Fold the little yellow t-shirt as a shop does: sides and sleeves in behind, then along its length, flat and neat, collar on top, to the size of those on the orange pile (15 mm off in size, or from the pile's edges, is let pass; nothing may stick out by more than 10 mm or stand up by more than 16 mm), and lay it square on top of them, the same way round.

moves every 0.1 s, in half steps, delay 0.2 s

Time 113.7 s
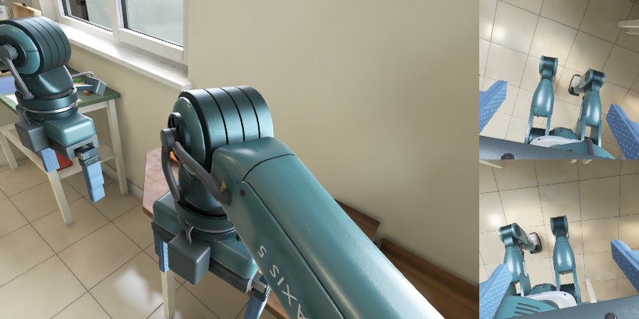C534 R498578295499600501586501449110e533541231 L437581339500600499586500449110e363539345

hold
B503500499
B512499497
B525498494
B538497491
B548497489
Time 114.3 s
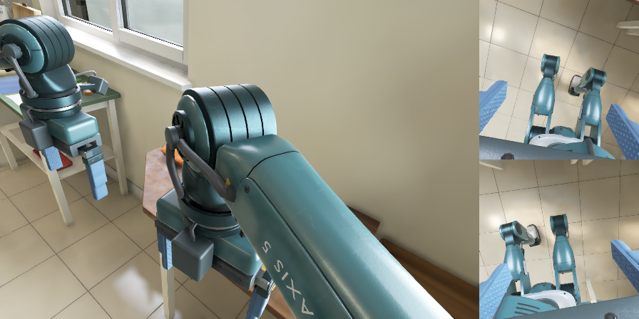C534 R500577298499600501585501448110e535541234 L440581343500600500586500449110e367539350

B556496487
B562495485
B566494484
B567495484
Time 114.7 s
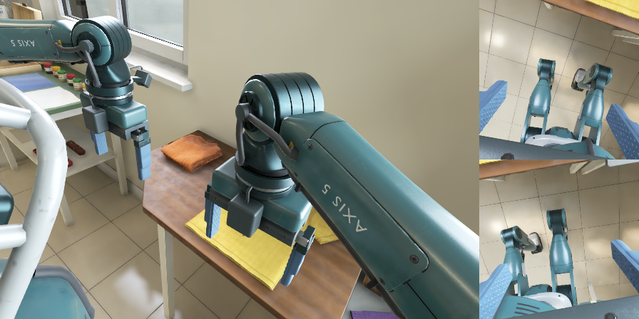C534 R515578314499600501583501445110e547541248 L456581360500600500584500446110e383539370

B566495485
B562495485
B555495487
B545496489
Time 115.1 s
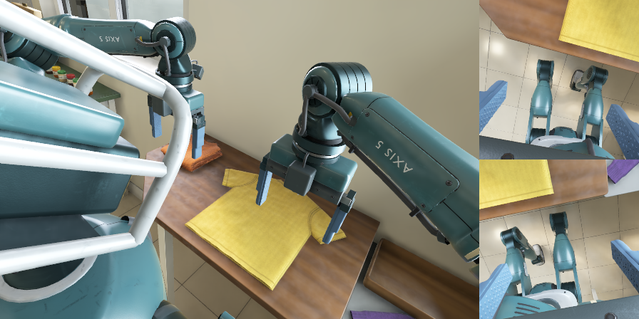C534 R534578332499600501581501441110e563541265 L477581381500600499581500442110e405539394

B535498492
B524499494
B511499497
hold
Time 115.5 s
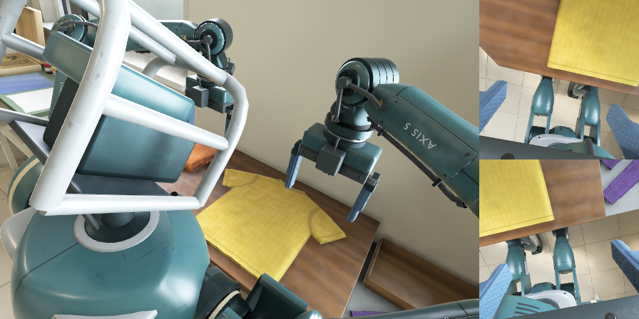C534 R546578342499600501579501439110e573541274 L490581393500600499580500440110e418539407

hold
hold
hold
hold
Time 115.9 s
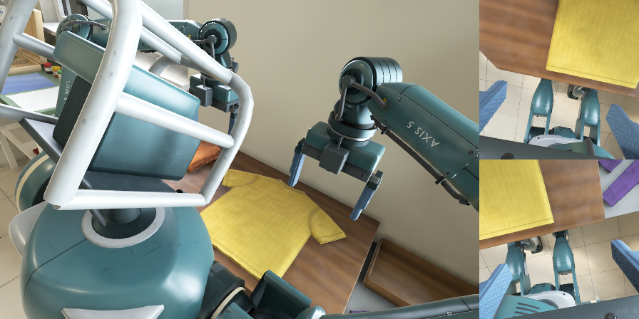C534 R546578342499600501579501439110e573541274 L490581393500600499580500440110e418539408

hold
R488510508500500500495 L505506517501500499495
R475520517500500500489 L508512536501500499489
R463526525 L511516549501500499500
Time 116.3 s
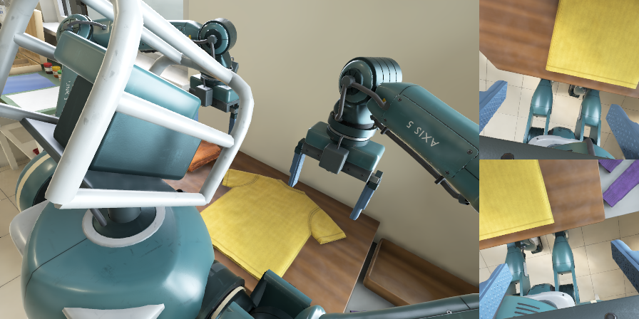C534 R545578343499600501579501439109e573541275 L491581394500600500580500440106e418539408

R460528527500500500491 L511518552503500497493
R456532529e484482536 L514522555504500496500e504512513
R451536533500500500492e481480541 L515524559506500497491
R447542537e477480550 L516528563506500497500
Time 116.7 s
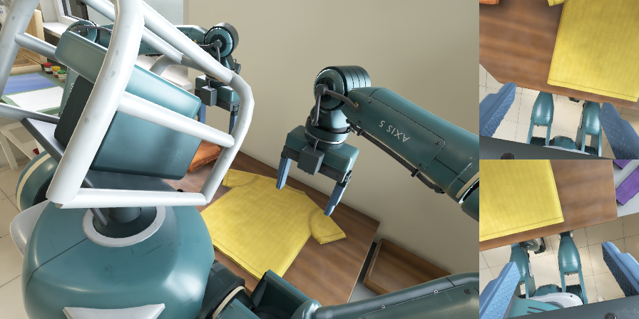C534 R537584348499600501579501439091e571538282 L493585404502600502580500440092e419542411

R443546538500498500490e477484555 L516532563504500496490
R440548540e472484562 L516534563504498496500
R435550542501500501489e469486568 L518538565504498496489
R434554543e465490572 L518544565506500497500
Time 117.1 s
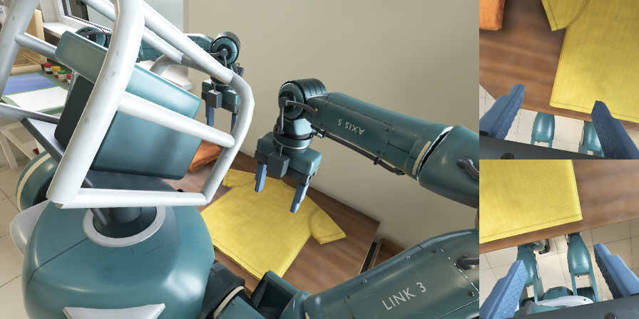C534 R525593357500600500580500440073e565534294 L497592417504600505580500440073e421546415

R432556544501500501488e460494576 L516548563507500496488
R432560544e454498578 L516550560506500495500
R431560543500498500488e452502578 L517552558506500495488
R434562540e450508577 L517556555506500495500
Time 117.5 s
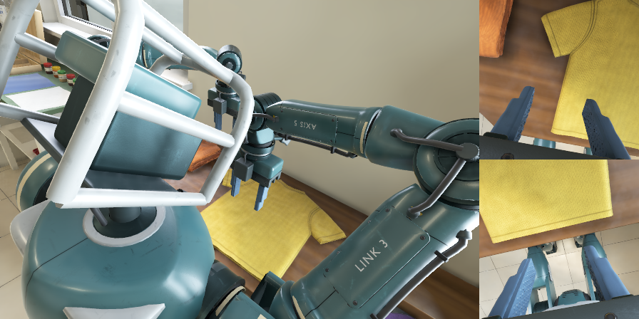C534 R511605366500600501579501439052e557533309 L501601431507599509580500440053e423551418

R437562540501500501489e449514572 L516558550507500496489
R443562538e451518568 L513560547506500497500
R446562535500500500496e451520565 L513562542504500496497
R450562531e453524558 L512564538506500495500
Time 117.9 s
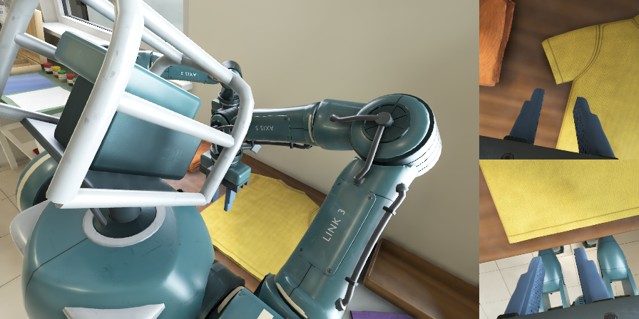C534 R498618375500600500580500440033e547535325 L504613441509599513580500440033e425557422

R455560527e456526550 L511564533506500495500
R461556522e462526545 L510562529504500496500
R466554519e465524539 L510560526506498497500
R472552517e468524534 L509560522506500497500
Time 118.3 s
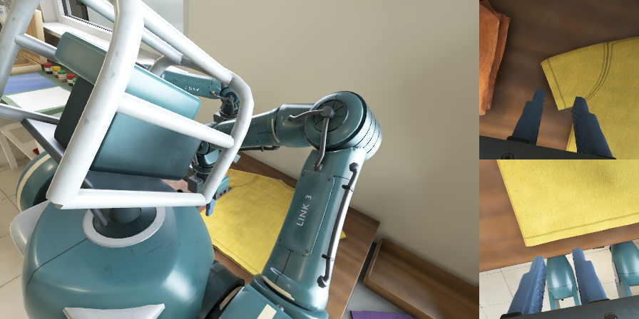C534 R489631381501600500580500440030e537541337 L506627448512598516580500440031e427562425

R476546516e474524528 L508556517504500496500
R481542512e479522524 L505554514503500497500
R485540508e483522523 L505550512503500497500
R490536506e495526521 L505544509503500497500
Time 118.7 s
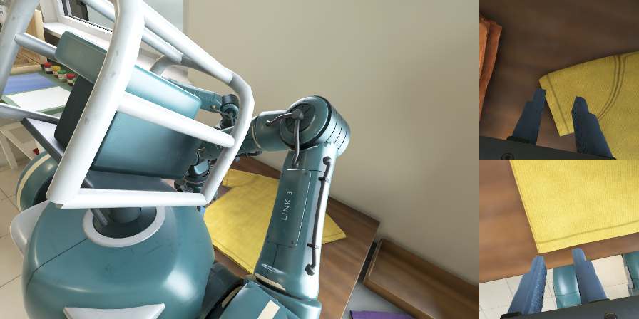C534 R483641384501600500580500440030e531546343 L508639452514597519580500440031e429567427

R493528504499498501500e506528519 L504538507503500497500
R494516503e508520512 L503524503
hold
hold
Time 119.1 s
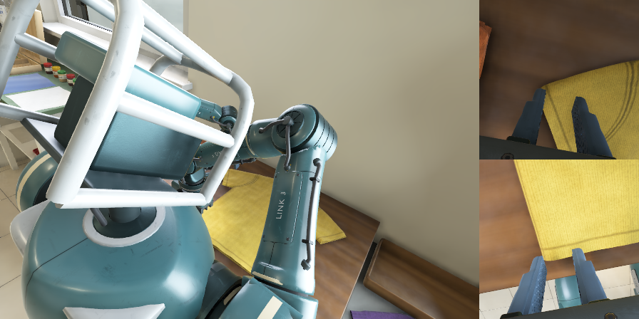C534 R482647385500600500580500440030e531551347 L508647454515597520580500440031e430571428

R501500499 L500498500
hold
hold
R503506503 L499506499
R508512506503502500500e512514508 L497512497
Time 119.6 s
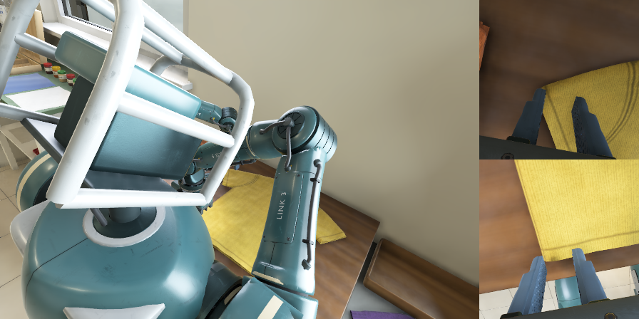C534 R482647385500600500580500440030e531551347 L508647454516597521580500440031e430571428

R509516508e518520508 L497516494
R508514506e515518508 L499514496500498500500
R505510503e508512506 L497510497
hold
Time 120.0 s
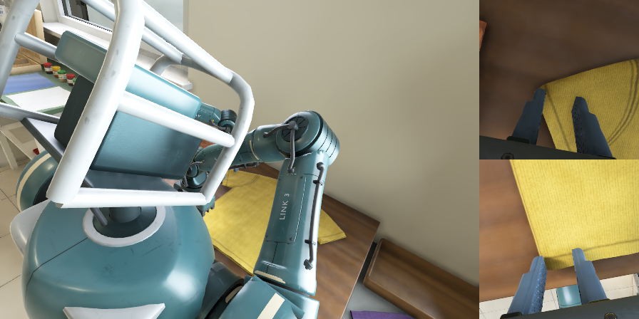C534 R483650386500600501580500440030e534554349 L508649453515597521580500440031e430572428

L500502500
hold
hold
R500502500 L500502500
R500504500 L501504501
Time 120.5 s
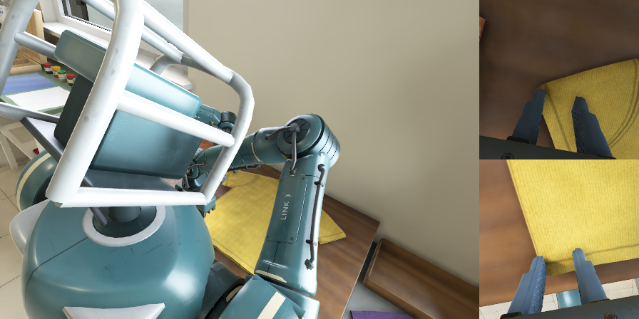C534 R484651387500600501580500440030e534555349 L508650453515597521581500441031e430572428

R500506500 L501508501
R500506500 L501508501
R500506500 L501506501
R500506500 L501506501
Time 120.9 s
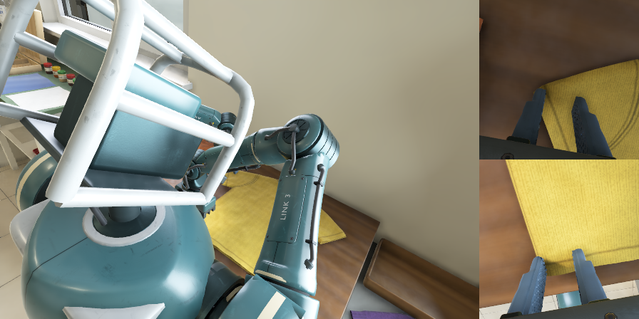C534 R484652387500600501580500440030e534555349 L508651453515597521580500441031e431572428

R500506500 L501506501
L501508501
R500506500 L501508501
L501508501
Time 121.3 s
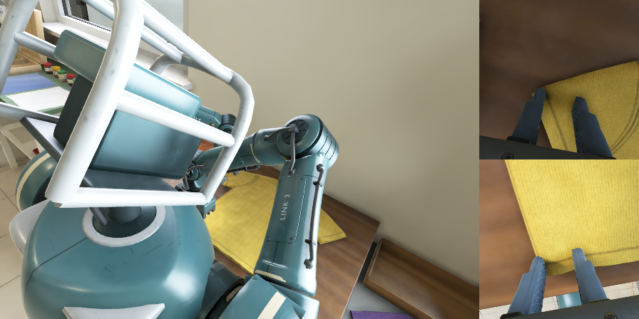C534 R484652387500600501580500440030e534555350 L508653453515597521581500441031e431573428

L501506501
L501506501
L500506503500500500497
L499506501500500500509
L500506500500500500490
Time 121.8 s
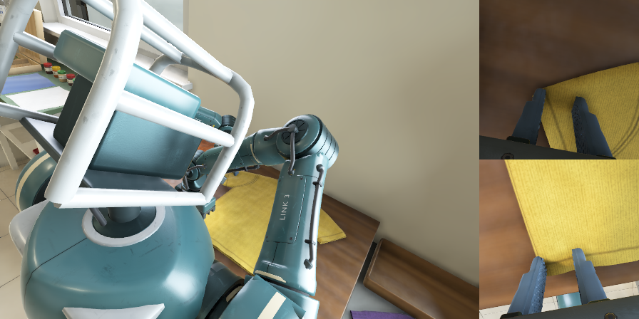C534 R484652387500600501580500440030e534556350 L509653453515597521581500441031e432574428

L500506500
L500506500500500500503
hold
hold
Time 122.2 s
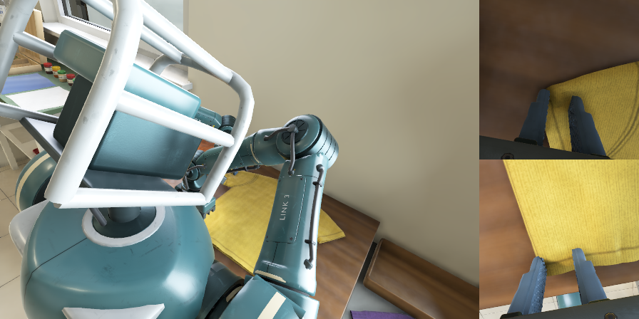C534 R484652387500600501580500440030e534556350 L509653453516596521581500441021e432573428

hold
R500506500500500500494 L499506501499500501494
L500508500
R501506499500500500497 L501508499500500500490
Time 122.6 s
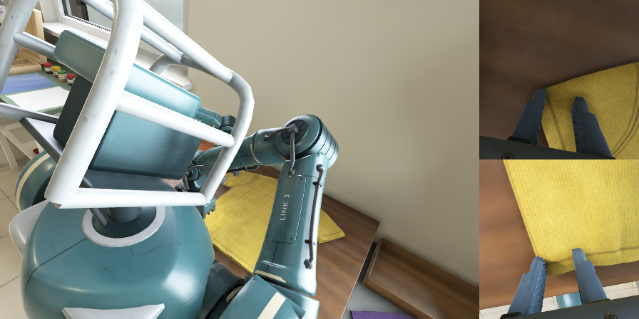C534 R484652387500600501580500440028e534556350 L509653453516596521581500441030e432574428

R503506497 L503508497500500500490
R504506496500500503495 L504508496500502500490
R506506495 L504508496
R504506496500500500496 L504508496499500501490
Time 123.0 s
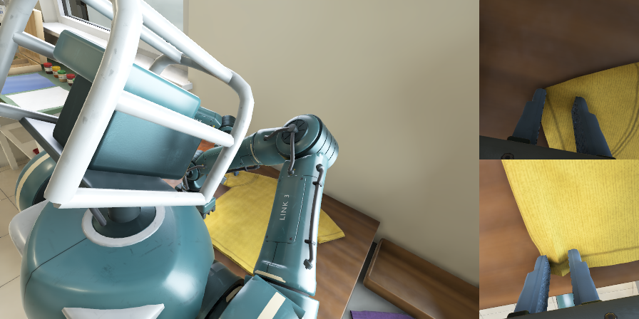C534 R484652386501600501580500440017e534555349 L509653453516596521581500441029e432573428

R504506496 L504508496
R504506496500500500497 L504508496499500501491
L503508497
R506506497499500501497 L503510497500500500497
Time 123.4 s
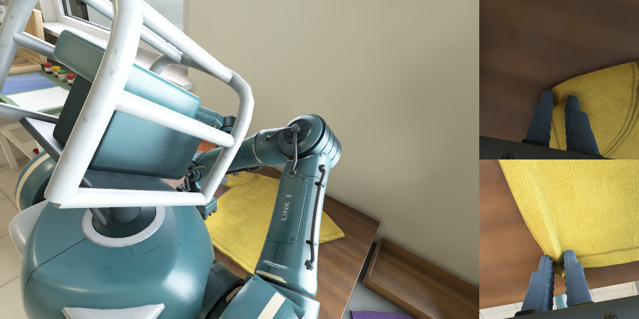C534 R485652386500600501580500440010e535555349 L510653452515597521581500441010e433573428

R507506496 L504508496
L503508497500500500495
R504506496 L503510497
hold
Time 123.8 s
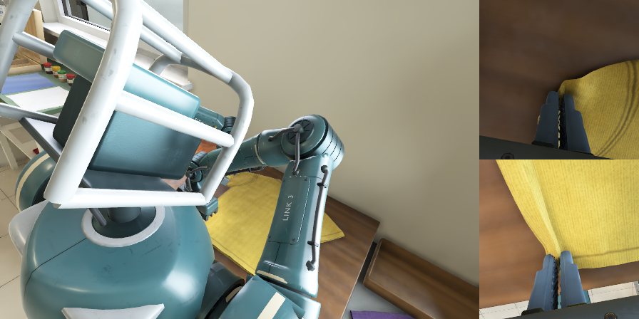C534 R486652385499600501580501440005e536555349 L511653452515596522581500441002e434573428

L501508499
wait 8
R501508499 L500510500
hold
L499508499
R503506497
L500510500
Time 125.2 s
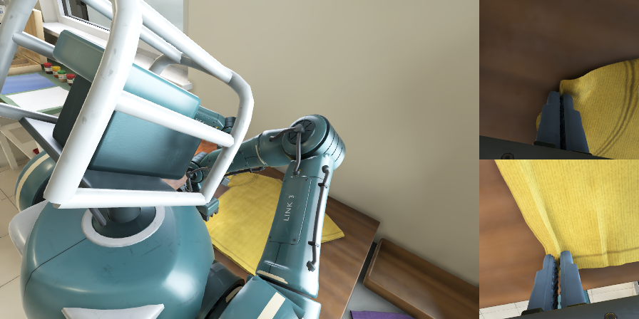C534 R486652385499600501580501440005e536555348 L511653452516596522581500441002e434573428

hold
hold
L500508500
R503508500
hold
R501506499
hold
L500510500
hold
L500508500
hold
hold
R501508499
hold
R501506499
L500510500
hold
hold
L500508500
R503508500
hold
hold
R501506499
L500510500
hold
hold
L500508500
R501508499
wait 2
R503506500
hold
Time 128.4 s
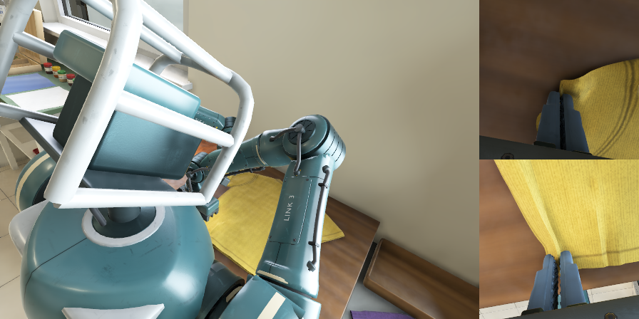C534 R486652385499600501580501440005e536555348 L511653452516596522581500441002e434573428

L500510500
hold
R501508499 L499508499
hold
L500510500
R501506499
hold
L500508500
hold
hold
hold
R501508499
hold
R501506499
hold
hold
hold
hold
R501508499
L500510500
R501506499
L500508500
hold
hold
R501508499
hold
R501506499
hold
hold
hold
hold
R501508499
hold
R501506499
hold
hold
hold
R501508499
hold
R501506499
L500510500
hold
L500508500
R501508499
hold
hold
R501506499
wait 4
R501508499
hold
hold
R501506499
hold
hold
R501502499501498501500 L501496499500502503500
R501498499503498506500 L501484499
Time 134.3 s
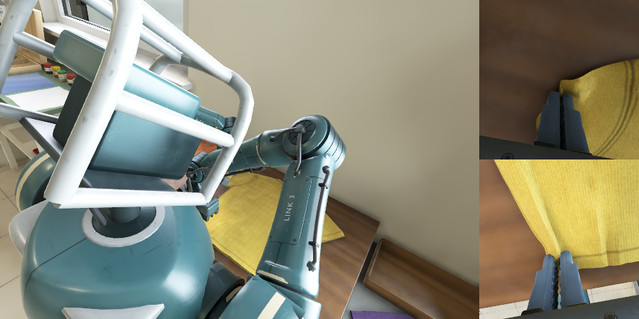C534 R486652385500600501580501440005e536555348 L511653452515596522581500441002e434574428

R501494499505498509500 L504470496501502504500
R503490497506500510500 L507462493503500506500
R503488497508500512500 L513458491504500507500
R506488497509500513500 L516458488505500506500
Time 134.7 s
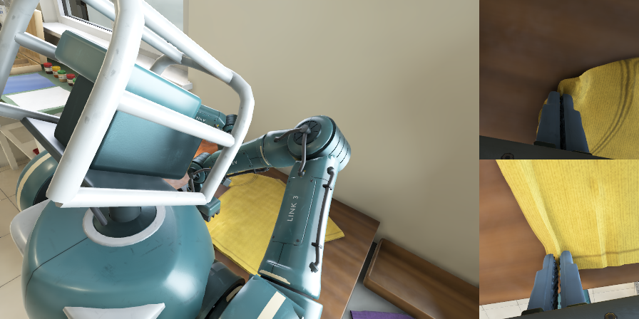C534 R486651384495600504580506441005e540554347 L512649451513597522580503440002e435571427

R506488497509500513500 L521458484505500506500
R506486495509502513500 L527456479504500507500
R507486493510500515500 L534458475505500509500
R512488492512500516500 L538460471507500507500
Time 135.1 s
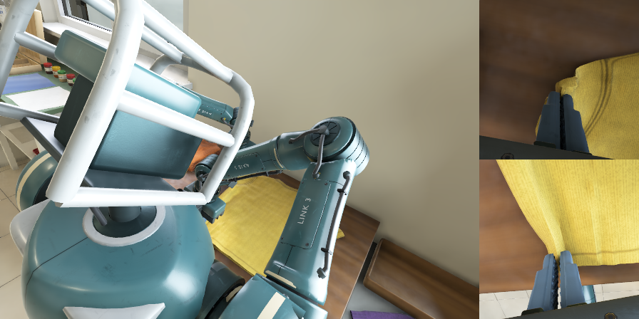C534 R487649384486599510579517441005e546552343 L515640449509596525580509440002e440566425

R513490491513500518500 L544466466507500507500
R512490489512500519500 L550472463505500509500
R513492488510500518500 L555480459506500510500e570486464
R516494488512500516500 L558488457508500509500
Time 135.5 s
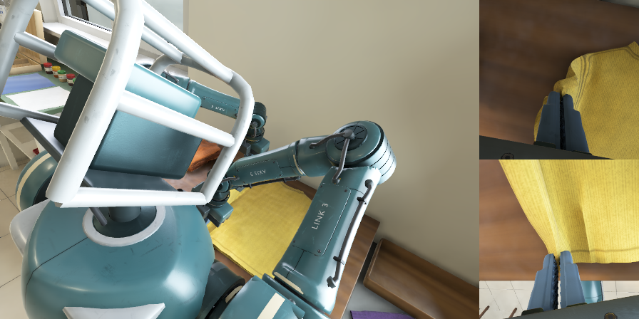C534 R490646382475595519576531444005e555551336 L524632442503596529579516441002e451563420

R516496488513500518500e529494469 L559496455507500507500
R513498491512500516500e526494472 L553504458505500509500
R507500493506500510500 L534506475
hold
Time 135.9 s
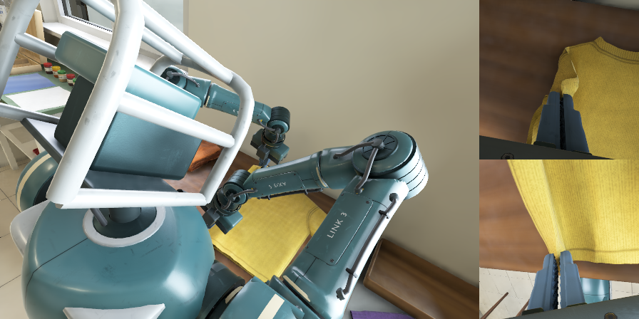C534 R493645380463589527572546447005e562550330 L536630433497594534578523442002e466562412

hold
R500502500500500500500
L501500499
hold
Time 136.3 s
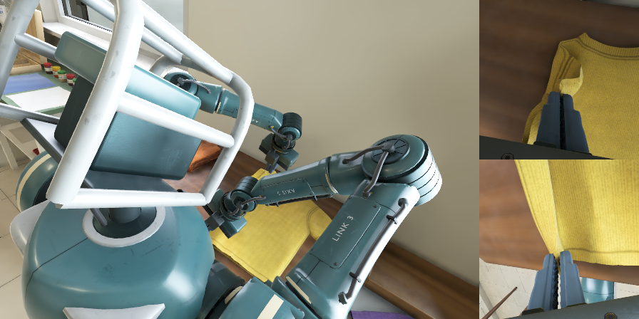C534 R493645379461587529570549448005e563550329 L539631431495594535577525442002e468563411

hold
hold
hold
R504498496505502509500 L521504484504500502500
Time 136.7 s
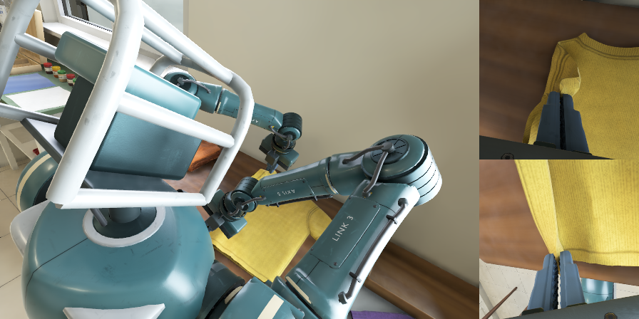C534 R494645379461587529570549448005e563550329 L539631431495594535577525442002e468563411

R510498494510502515500 L540512470508500506500
R512500489513502518500e524504479 L549522462508500509500
R509504492512500516500e541526480 L543530467507500507500
R506508492510498518500e555550480 L535536474507500507500
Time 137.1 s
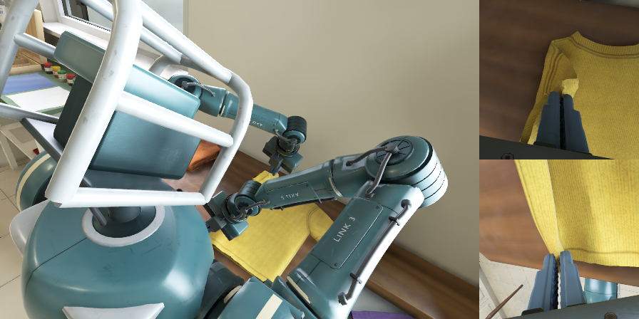C534 R495645378455583534566556450005e565550326 L544632427493592538577530443002e477566405

R507508493510500515500e559562476 L531540478507500507500
R506508495510500515500e557566476 L525540483505500506500
R503508497509500513500 L518540487504500507500e528546480
R501508499509500513500 L513538491503500506500e523546487
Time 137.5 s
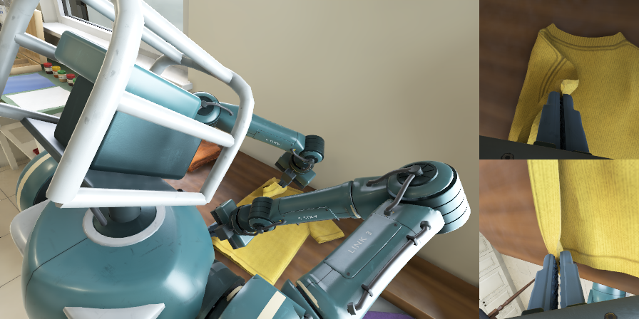C534 R497646377447575540559567455005e577562321 L551640422488590542575536444002e486573398

R503508500509500510500 L509536492504500504500e518540490
R503506500508500509500 L504532496504500504500e512534492
R500506500507500507500 L501526499504500504500e512530492
L500516500
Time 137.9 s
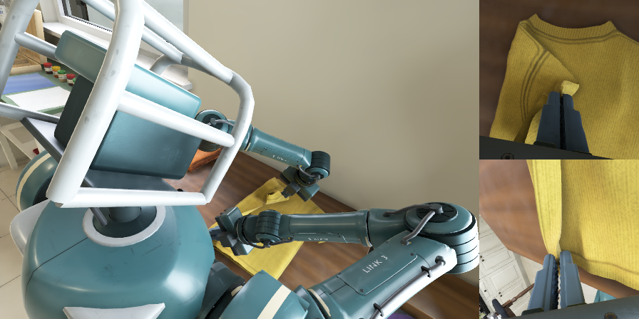C534 R497648376441567545554574460005e584574317 L554648420484588544573540445002e490582396

L501506499
hold
hold
hold
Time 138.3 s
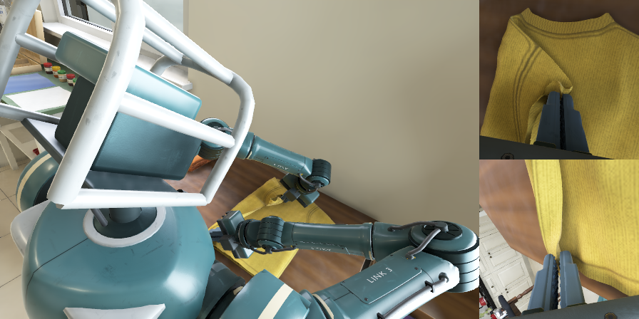C534 R497649376439564546552577462005e586577315 L554650420483587545573542446002e491584395

R499498501 L493484507501500501500
R499496501 L486466515501500504500
R494492503 L480456520503500506500
R493492504 L480460520504500507500
R493492504 L480470520505500509500
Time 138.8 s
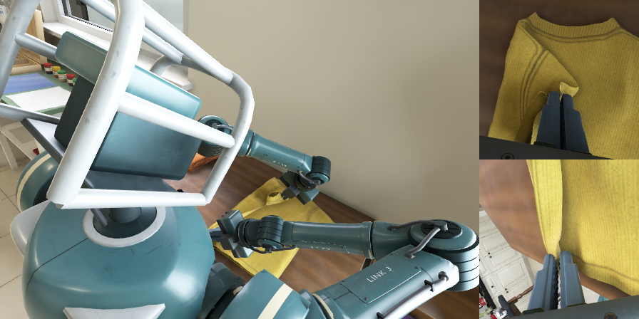C534 R497648376439564546552576461005e585577316 L552646422482587546572544446002e489581397

R496494504 L483482517508500509500
R497498503 L492500509508500509500
R501504501 L503518500508500512500
R501508499 L510534494509500513500
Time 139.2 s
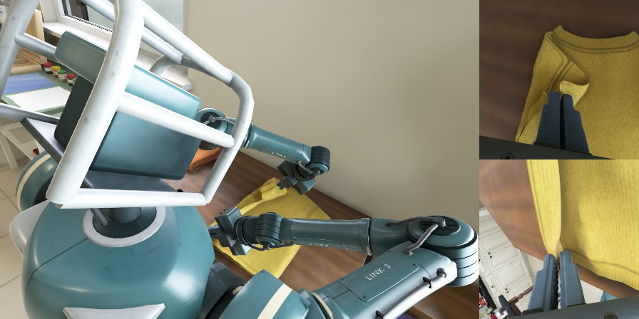C534 R496647377439564546552576461005e585576317 L549641426477584550569550448002e489579397

R501508499 L512538492509500510500
R501506499 L509536492508500509500e522552470
R503504500 L506530495507500507500
L503520497
